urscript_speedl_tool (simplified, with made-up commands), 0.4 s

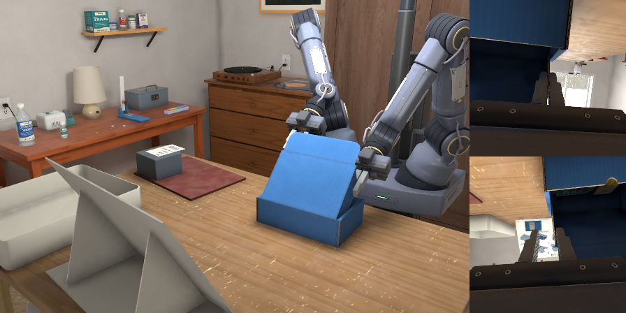R 162 409 1225, -51 56 -66, 79 0 -61, 26. L 298 457 1033, -53 41 -74, 82 2 -58, 2. Base. Camera 570, 0 33 94, 100 1 0

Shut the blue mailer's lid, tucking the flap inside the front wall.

right: speedl(in_tool([-0.076, 0.006, -0.083, 0.00, 0.51, -0.01]), a=5)
right: rq_move(195)
left: speedl(in_tool([0.000, 0.000, 0.001, 0.00, 0.00, 0.00]), a=5)
left: rq_move(255)
set_base([0.000, 0.000, 0.000])
